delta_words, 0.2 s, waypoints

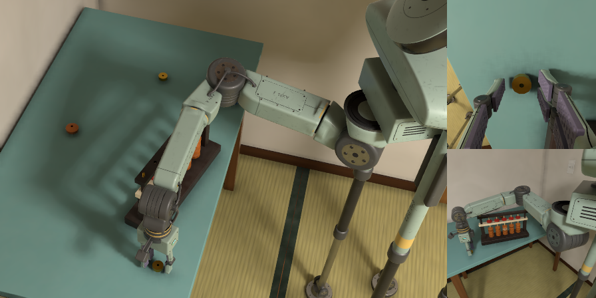R -54 1530 957, 0 100 0, -89 0 45, 46. Base. Camera 2300, 5 75 66, 100 -7 0

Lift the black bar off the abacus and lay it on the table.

R up 33 away 2 tipaway 0
